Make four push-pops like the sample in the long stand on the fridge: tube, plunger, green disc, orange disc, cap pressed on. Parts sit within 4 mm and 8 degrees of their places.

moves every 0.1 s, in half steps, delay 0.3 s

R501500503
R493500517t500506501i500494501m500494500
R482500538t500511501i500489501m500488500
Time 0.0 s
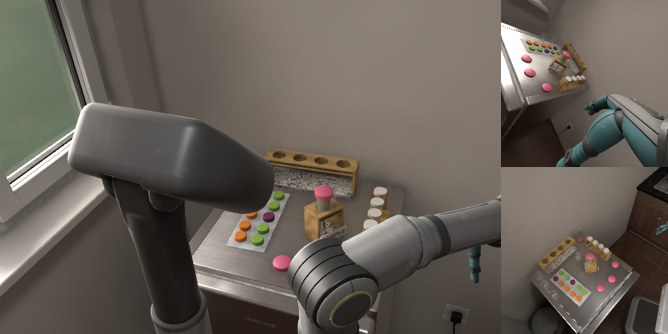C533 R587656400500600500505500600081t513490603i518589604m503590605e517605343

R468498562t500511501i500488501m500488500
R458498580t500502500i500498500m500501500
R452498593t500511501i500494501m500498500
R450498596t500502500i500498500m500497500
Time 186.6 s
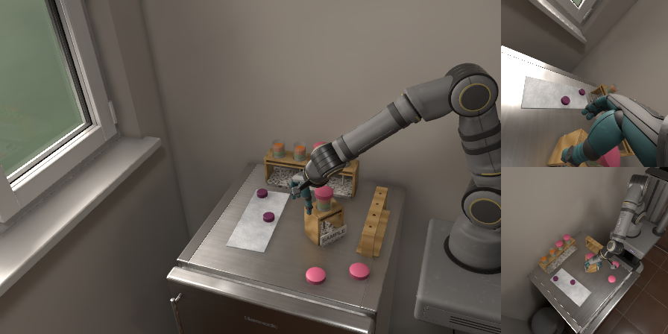C533 R519687479500600500459500591061t513502604i518576605m504576606e600600456

R523590409500486500500e450520503
R517592436498488499500
R509582461498490499500
R503554483
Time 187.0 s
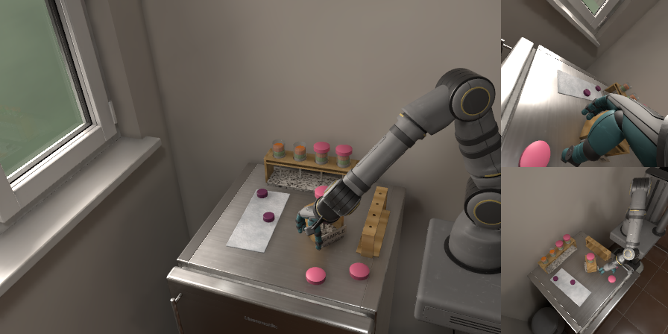C533 R523700459500600501452499588061t513502604i518576605m504576606e594601454

R500526496
R500506500499498502500
hold
hold
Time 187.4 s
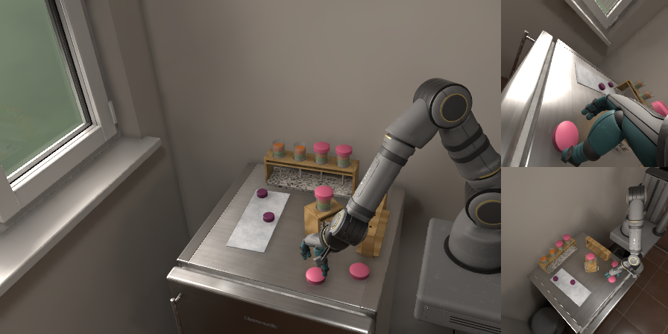C533 R524711454500600501448500585061t513502604i518576605m504576606e587605455

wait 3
R501498503
R500498504
hold
R501500503
hold
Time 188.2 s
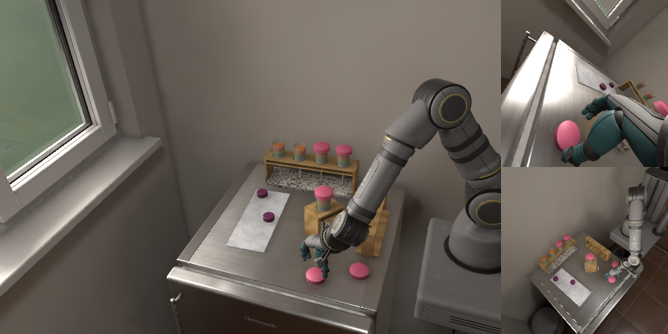C533 R524711454500600500447500585061t513502604i518576605m504576606e587605455

hold
hold
R499520502
R498538503
R499548502
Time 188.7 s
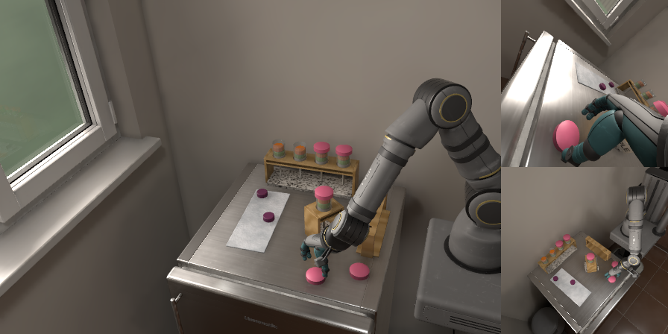C533 R524711454500600500447500585061t513502604i518576605m504576606e587605455

R499538502
R500522500
R499510502500500500500
hold
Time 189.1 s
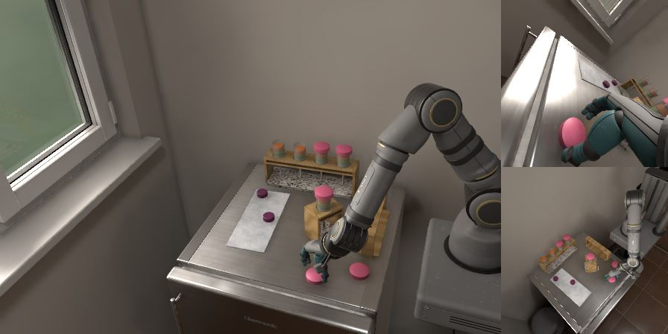C533 R524718454500600500447500585061t513502604i518576605m504576606e582608456

hold
hold
Rt500503500i500498500m500497500
R501500503t500506500i500496500m500495500
Ri500496500
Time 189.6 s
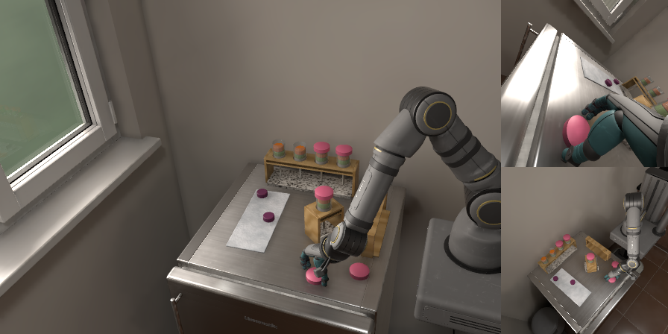C533 R523719454500600500447500585061t513502604i518576605m504576606e581609456

Rt500505500i500496500m500495500
Rt500505500i500495500m500495500
Rt500505500m500495500
Rt500505500i500495500m500495500
R499496502t500499500i500495500m500500499
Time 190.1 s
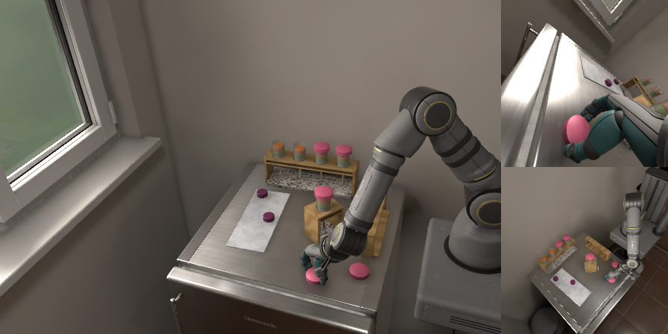C533 R524719455500600500447500585048t513509604i518570605m504569606e581609456

R499478502t500503500i500498500m500498499
R495456509t500512499i500494499m500496499
R484432528499502502500t501522497i500490499m500493499
R471418553498502503500t501524496i499487498m500492499
R460418579498504503500t502523495i499486497m500491498
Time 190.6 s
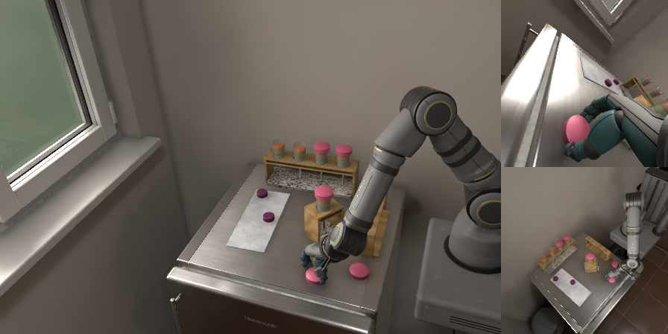C533 R523717455500600500447500585046t513509605i518567606m504567605e583607455

R456426597498502503500i499485497m500490498
R459436608498504503500
R465444614498502503500
R472448618497504505500
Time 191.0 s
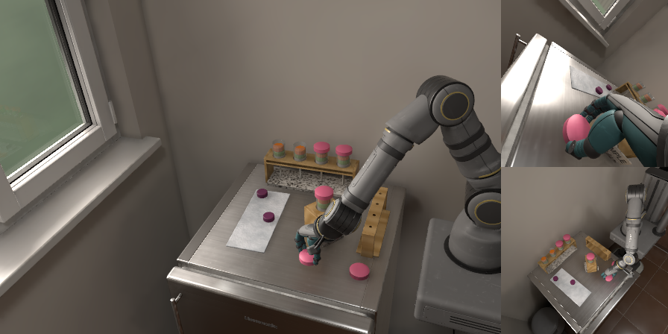C533 R519704464498600499449500586042t513512605i518567605m503567605e591603457

R478452624
R484456625498502503500
R492458628500502504500
R499460627499504506500
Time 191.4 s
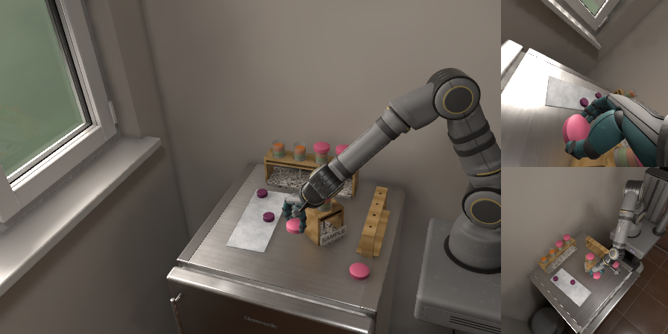C533 R513694483496600498450500587042t513512604i518567605m503566605e594602461

R505462626e514508543
R511464627497504505500
R516464626
R522464627497504505500
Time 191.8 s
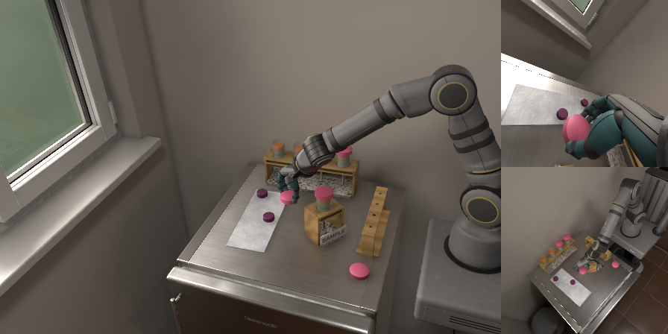C533 R511687505494600497452500587042t513512604i518567605m503566605e596603467

R526466625
R531468625499504506500
R533470624499504506500
R539474623499504506500
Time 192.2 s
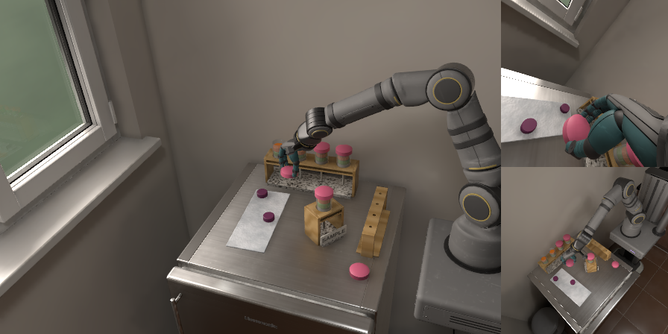C533 R514681526491600495453500588042t513512604i518567605m503566605e599606476

R540480617499504506500
R535496598
R528510575498502503500
R516512544
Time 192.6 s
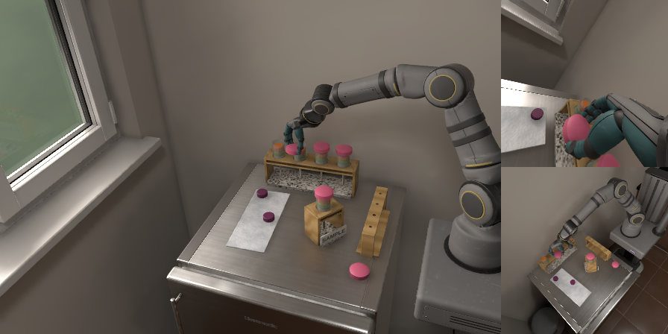C533 R520676548488599494455500589042t513512604i518567605m503566605e601610485

Rt500523496
hold
hold
hold
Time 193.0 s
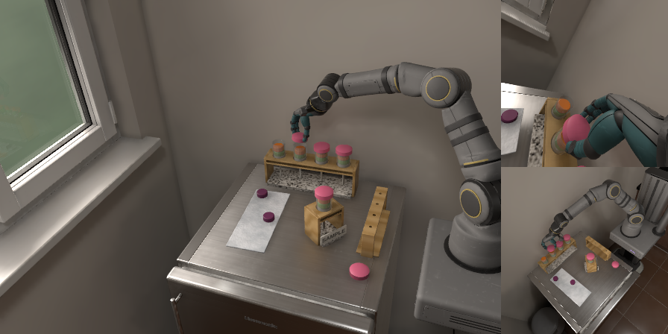C533 R525677560486599493456500590042t513512604i518567605m503566605e602614490

hold
R498500499
hold
R498500499
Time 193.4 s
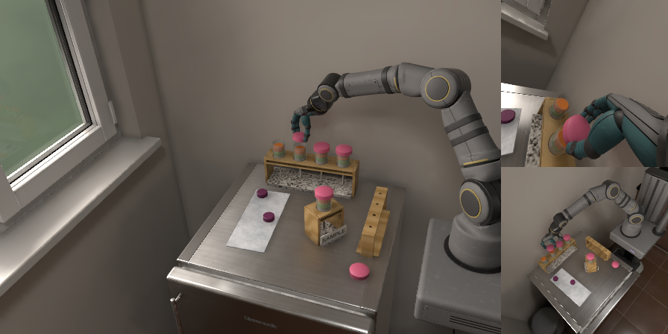C533 R525677560486599493456500590042t512511605i518566605m503566605e602614490

hold
Rt503523495m501491498
hold
R500500500
R500510500e504504505
R500530500e502508508
R497538501
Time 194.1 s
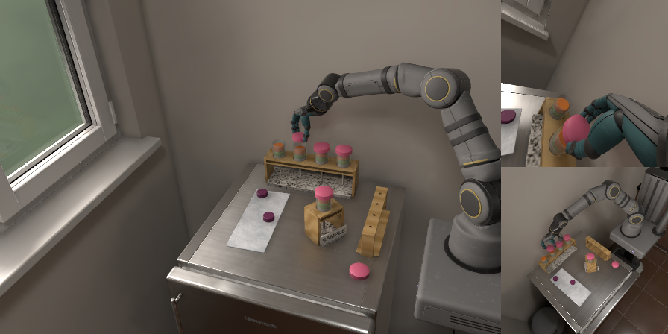C533 R525677560486599493456500590042t513511605i518566605m503566605e602614490

R494528499
R492514498502502497500
R495506497506502490500
R497506498511500481500
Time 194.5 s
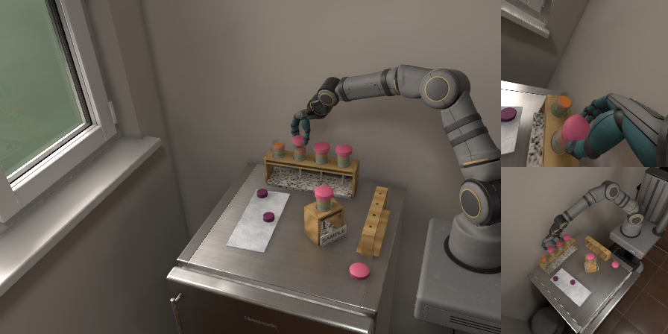C533 R524682560486599493456500590042t513511605i518566605m504566605e602615491

R497506498513500478500
R497504498509500480500
hold
R499500502503500495500
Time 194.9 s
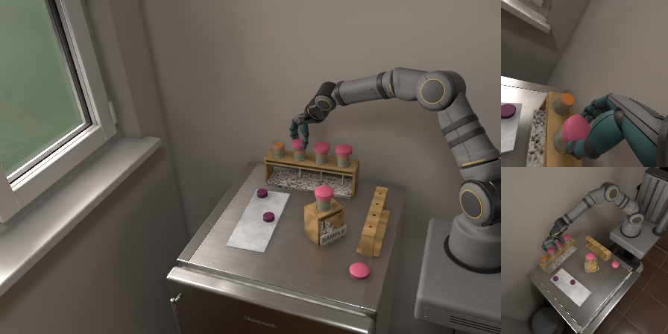C533 R524683559493600497457500590042t513511605i518566605m504566605e598615490

R501500503
hold
hold
Rt500512498i500493499m500495499
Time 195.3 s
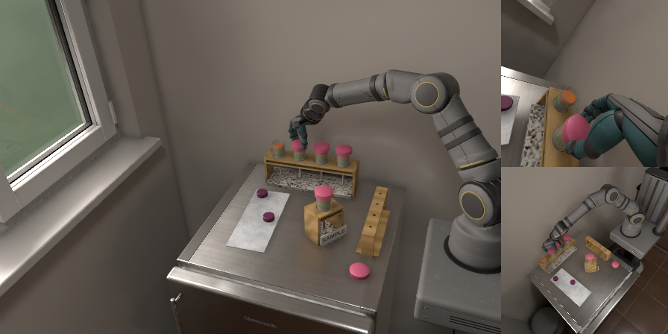C533 R524684559500600501457499590042t513511605i518566605m504566605e596616489

R500502500t500499500i500499500m500499500
Ri500501500m500501500
Rt500499500i500502500m500502500
Rt500499500i500503500m500503500
R498498499t500498500i500503500m500503500
R498478496t500492500i500508500m500508500
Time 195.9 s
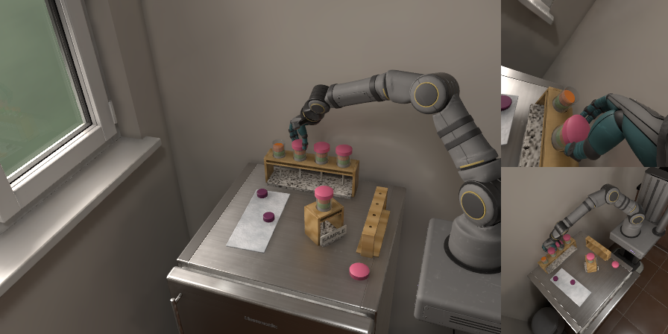C533 R524684560500600501457499590046t513509604i518568605m503568605e596616489

R492454490498504499500t500494500i500506500
R476438465498512499500
R459438432500522500500
R451454399500526500500
R453470379500526500500
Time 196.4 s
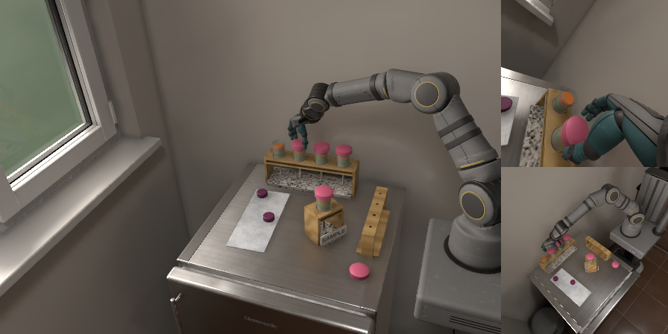C533 R523680559500600501458500591060t513503605i518575605m503575605e596615487

R465486370500524500500e487472443
R477494366500522500500
R490502364500520500500
R499506365498518499500
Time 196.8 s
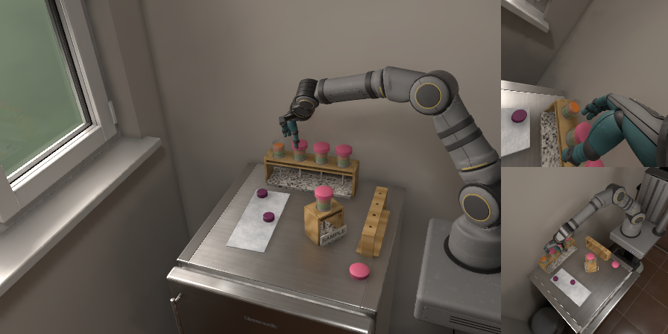C533 R515672542500600500471500596061t513502605i518576605m503576605e592610477

R508510365498516499500
R517514366498514499500
R527518367498514499500
R535520370498514499500
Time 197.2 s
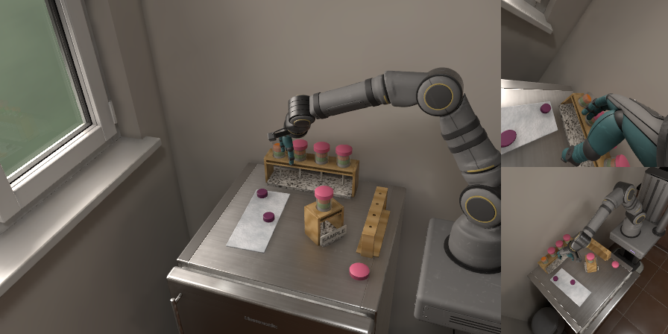C533 R513672518500600501483499599061t513502605i518576605m503576605e593605468

R545524373498514499500
R553528378499514497500
R562534383499514497500
R568538389498514499500
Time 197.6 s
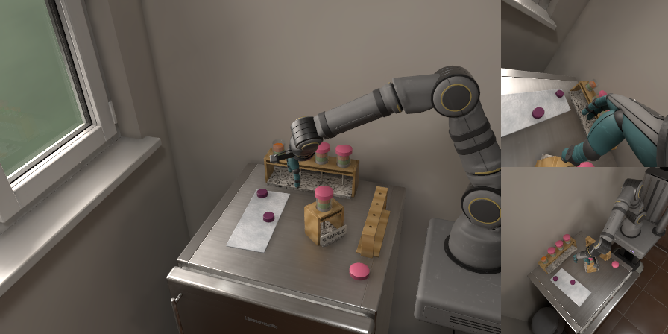C533 R517675495499600500491499600061t513502605i518576605m503576605e596601459

R576546399498514499500
R581554406498514499500
R586566418499516497500
R586576430498516499500
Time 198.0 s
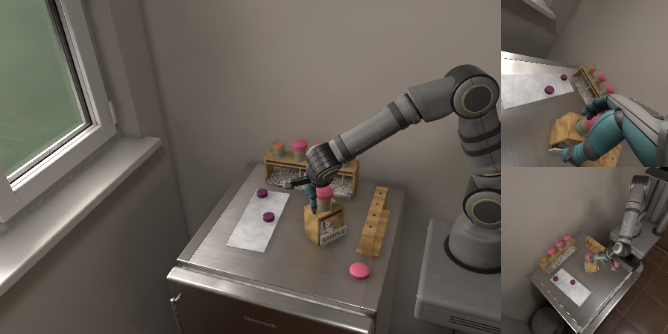C533 R528681475499600501500499600061t513502605i518576605m503576605e601599453

R579592445498516499500
R570600460498516499500
R551598477498514499500e439522517
R532584489498512499500
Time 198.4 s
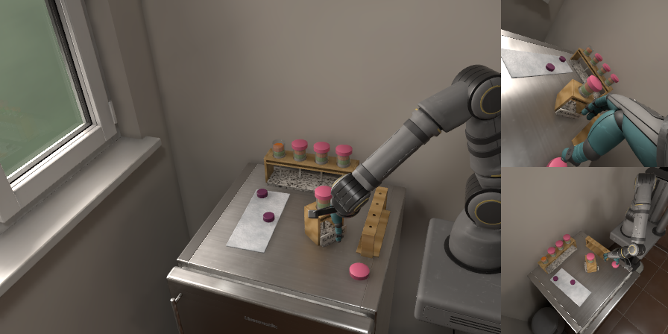C533 R542693460499600501509499600061t513502605i518576605m503576605e602598450

R515554497498508499500
hold
hold
hold
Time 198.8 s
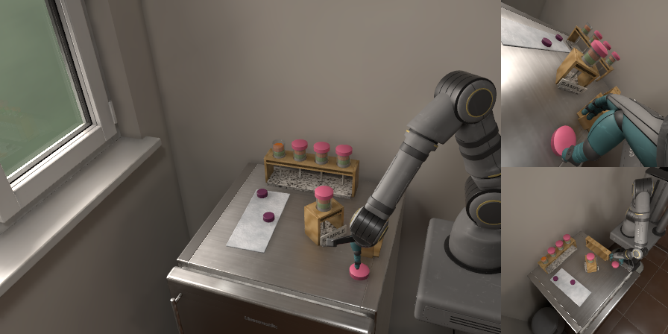C533 R551709456500600500517500599061t513502605i518576605m503576605e592602452

hold
hold
hold
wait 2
R501520505500506500500
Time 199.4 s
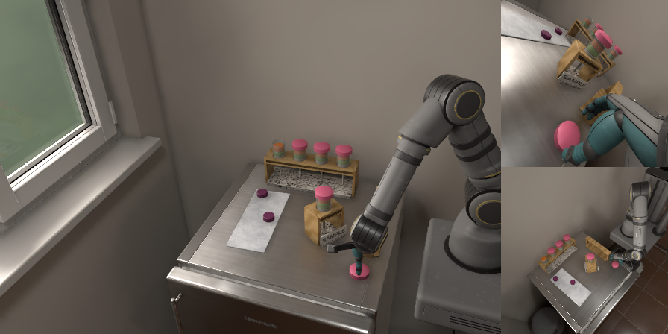C533 R551711456500600500518500598061t513502605i518576605m503576605e592602452

R501538505500510500500
R501548505500510500500
R501540503500506500500
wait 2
R500502500
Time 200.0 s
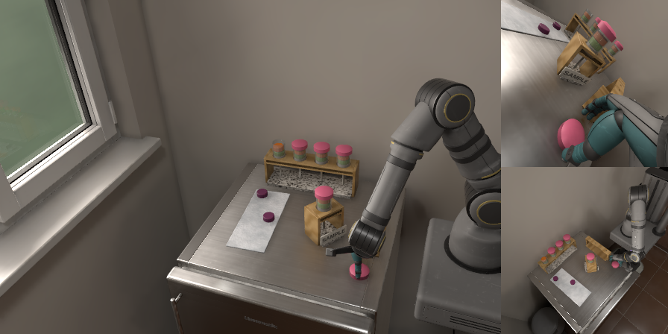C533 R551717457500600500522500597061t513502605i518576605m503576605e585606454

hold
hold
R499500502t500503500i500496500m500497500
R499502502t500505500i500494500m500495500
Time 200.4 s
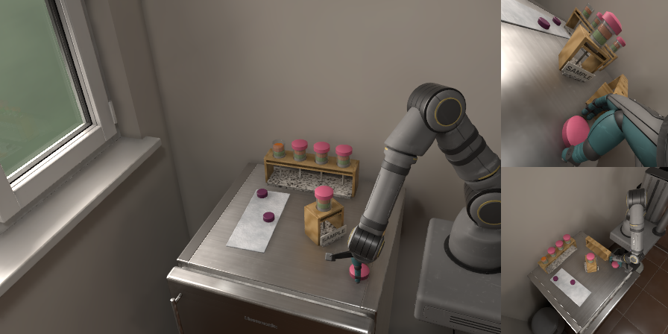C533 R551719457500600500523500597061t513502605i518576605m503576605e584607454

Rt500505500i500494500m500495500
Rt500505500i500494500m500495500
Rt500505500i500495500m500495500
Ri500495500m500495500
Rt500499500i500498500m500495500
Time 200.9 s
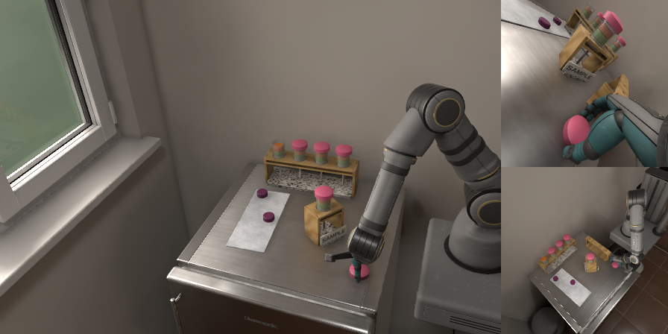C533 R551719457500600500523500597051t513507605i518570605m503572605e584607454

R501494503t500499500i500501500m500495500
R496476502500498500500t500505500i500498500m500499500
R488450505499496502500t500516498i500492499m500498499
R463426511499492502500t501524496i499487498m500495498
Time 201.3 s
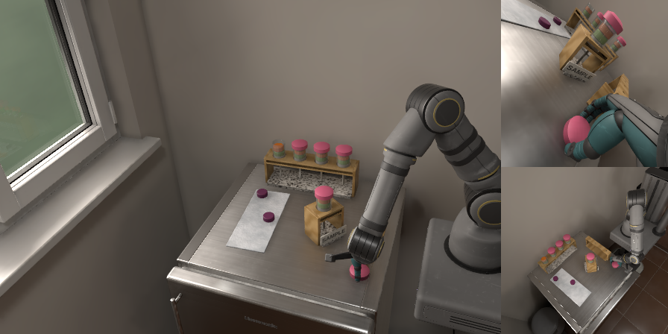C533 R551719457500600500523500597046t513508605i518566605m503566605e584607454

R437412521500488504500t501523496i499486498m500493498
R411414536501488503500t501522496i499484497m500490498
R399424549501488503500
R393436562501488503500
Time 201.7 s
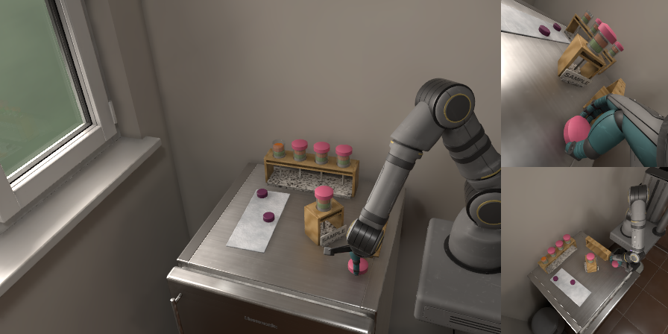C533 R548710457499600500520500598042t513511604i518565605m503567605e591602453

R394444572500488504500t501523496m501491498
R397452581500488504500
R400456590500488504500e470522538
R405462597500488504500
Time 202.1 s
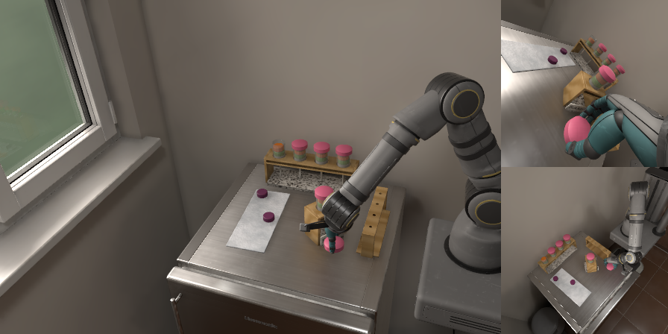C533 R531698466498600500513500599042t513511604i518564605m503566605e591603456

R412464606500488504500
R420466611500488504500
R426468617500488504500
R435470622500488504500
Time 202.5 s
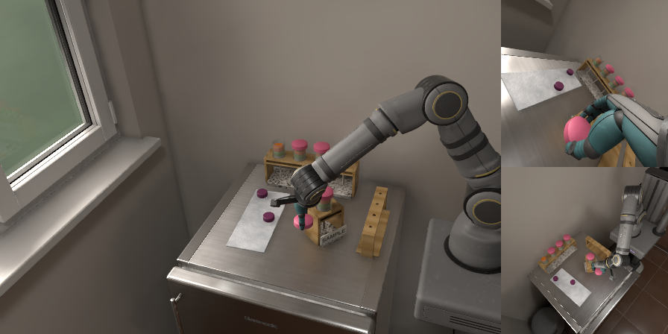C533 R514690481496600499506501600042t513511605i518564605m503566605e585607462

R442472626501486505500
R450474631501486505500
R458476633501486505500
R466476636500486504500
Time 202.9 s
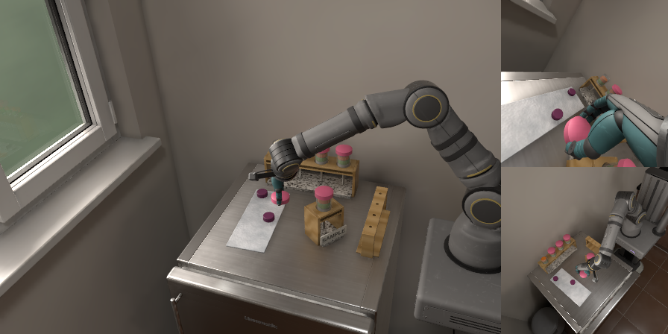C533 R502684501495600498499502600042t513511605i518564605m503566605e581613469

R475476636500486504500
R486478638500484507500
R496478640500482507500
R511480639500480507500
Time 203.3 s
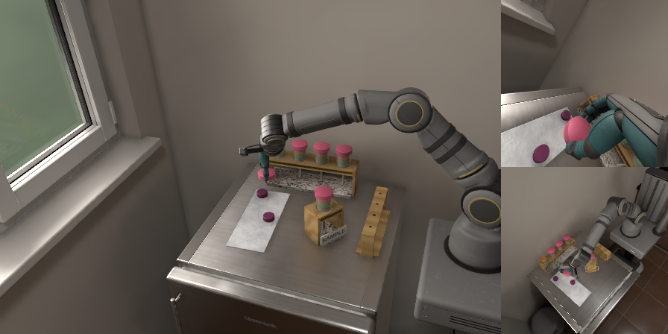C533 R495680524493600498491502600042t513511605i518564605m503566605e577621478

R525480635500478507500
R546484627500476507500
R563490614501474510500e549516562
R569506583500474507500
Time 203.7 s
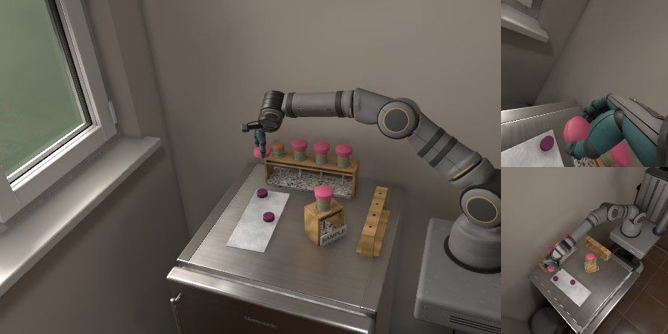C533 R494676547490599496480502598042t513511605i518564605m503566605e576631487

R564520549500478507500
R542520520500486504500
hold
R504502500
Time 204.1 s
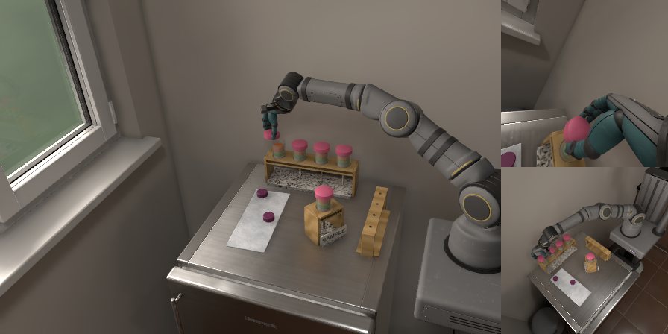C533 R505675565487599495466500594042t513511605i518564605m503566605e586632496

hold
hold
hold
hold
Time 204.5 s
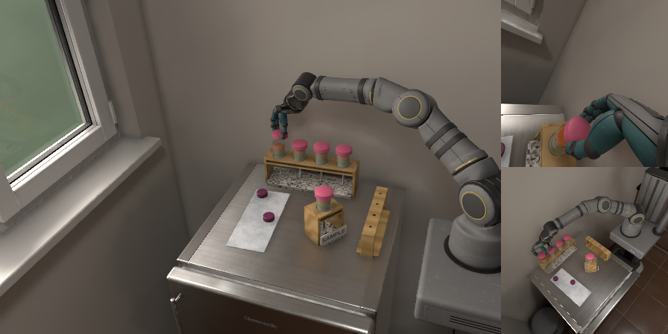C533 R508677566485599494462500592042t513511605i518564605m503566605e589630497

R501500498
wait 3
R497500501
R493502500
R494518499
R496534500
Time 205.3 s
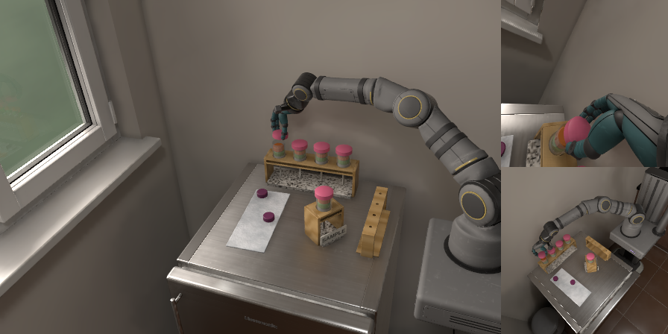C533 R509677566485599494462500592042t513511605i518564605m503566605e589630497

R497534498
R492520498501500498500
R493508496505498491500
R495506497507498483500
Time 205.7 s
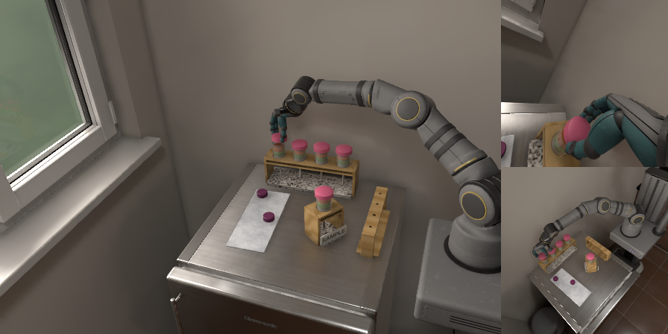C533 R508682566485599494462500592042t513511605i518564605m503566605e588631497

R497508498510500478500
R497508498510500478500
R497504498507500483500
hold
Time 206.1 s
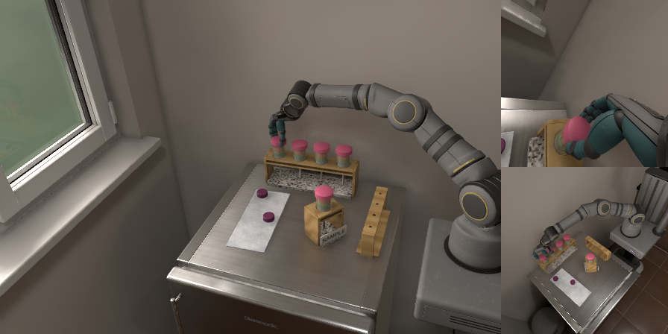C533 R507683566493600497461500592042t513511605i518564605m503566605e585633496

hold
hold
Rt501518497i499489498m501494499
R501502503t500506500i500496500m500498500
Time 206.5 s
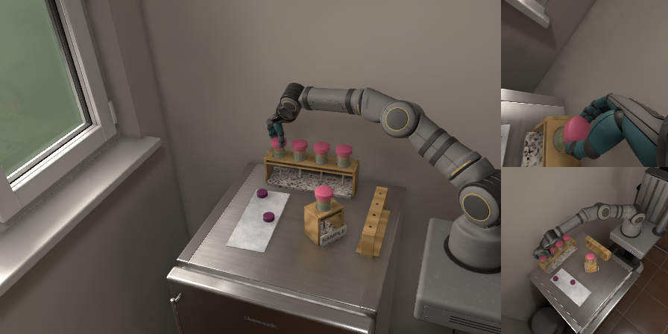C533 R507684566500600500461500592042t513511605i518564605m503566605e582635495

Rt500499500i500501500m500501500
Rt500499500i500501500m500501500
R500502500t500499500i500502500m500502500
R500500500t500499500i500502500m500503500
R500486500t500495500i500507500m500506500
R500470500t500492500i500509500m500508500
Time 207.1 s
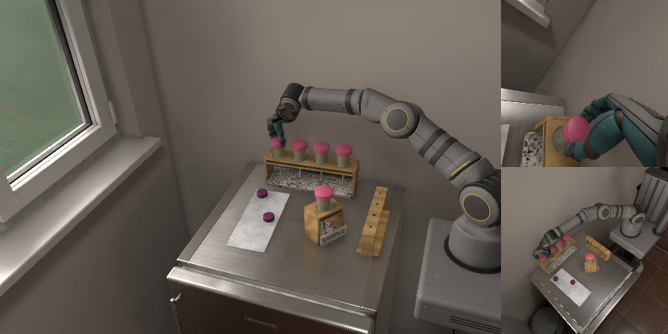C533 R507684566500600500461500592046t513508605i518566605m503568605e582635495

R503458499500502500500t500495500
R505456499500504500500
R505468499
R503482499
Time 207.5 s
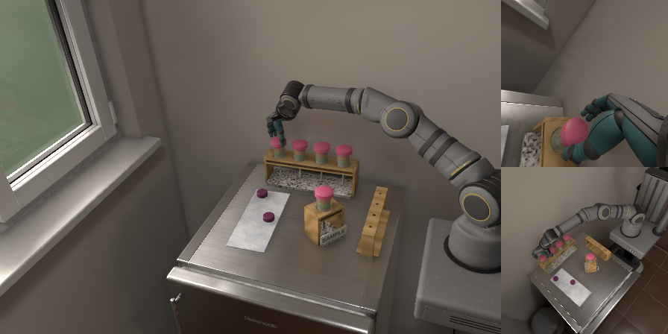C533 R507680566500600500461500592060t513502605i518575606m503575605e582635495

hold
hold
hold
R500502500t500504500i500496500m500495500
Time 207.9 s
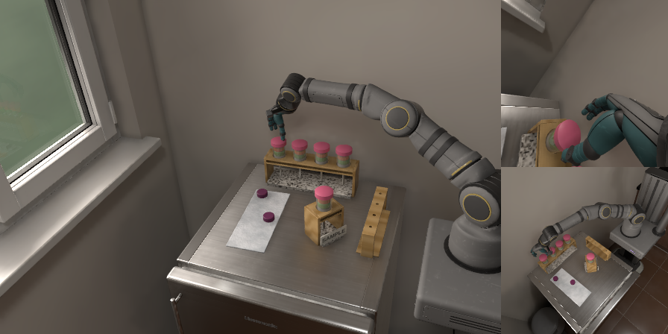C533 R507676566500600500463500593061t513502605i518576605m503576605e581634494

hold
R500504500t500504500i500495500m500495500
R500504500t500504500i500495500m500495500
Rt500504500i500495500m500495500
R502502501t500504500i500495500m500495500
R500502500t500504500i500495500m500495500
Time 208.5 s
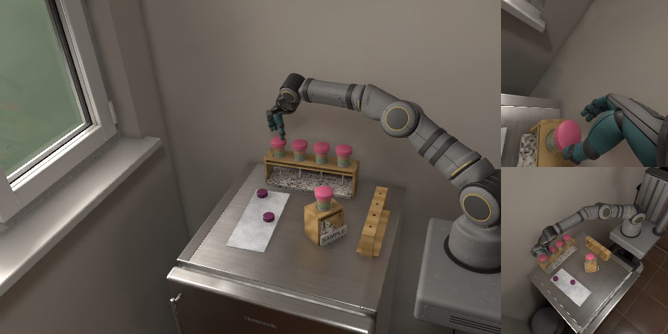C533 R507677566500600500462500593053t513506605i518571605m503571605e581634494

R500504500t500504500i500495500m500495500
Rt500504500i500495500m500495500
R500504500t500504500i500494500m500495500
Rt500505500i500494500m500495500
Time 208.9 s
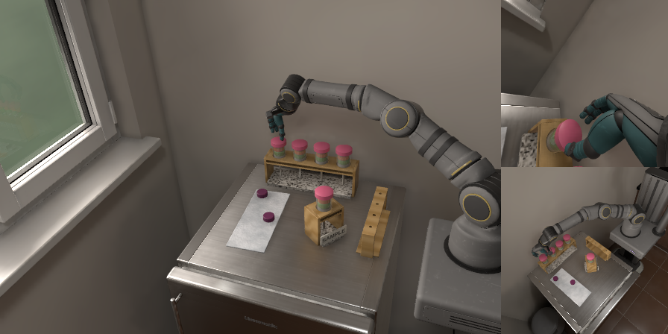C533 R507677566500600500463500593042t513510605i518565605m503565605e581634494

R500504500t500505500i500494500m500495500
Rt500505500i500494500m500495500
R500504500t500505500i500494500m500494500
R500504500t500505500i500494500m500494500
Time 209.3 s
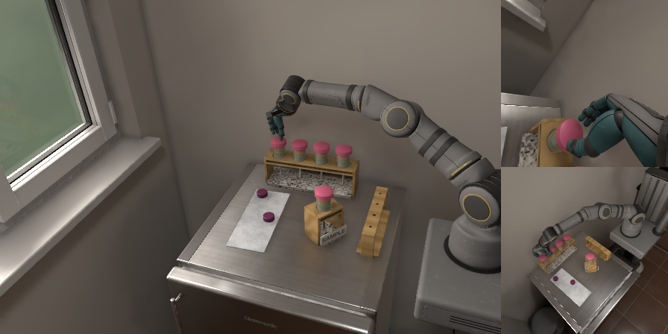C533 R507678566500600500462500593030t513515605i518558606m503559605e582634494

R500508500t500506500i500494500m500494500
R500516500t500506500i500494500m500494500
R502524501t500506500i500494500m500494500
R502524501t500506500i500493500m500494500
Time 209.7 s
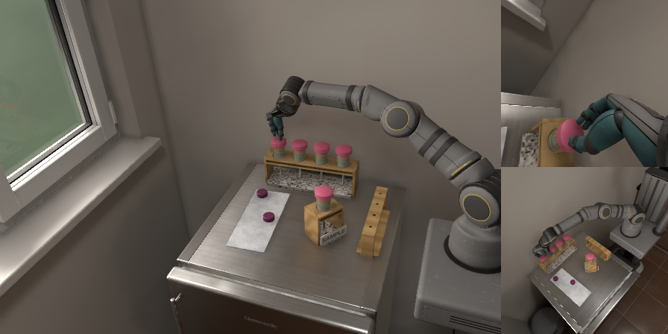C533 R507679566500600500462500593018t513521605i518551606m503552606e582634494

R501528498498500499500t500506500m500494500
R500530500t499508499
R499524502t499505499i499496499m500499500
R500502504t500508497i499496498m500499499
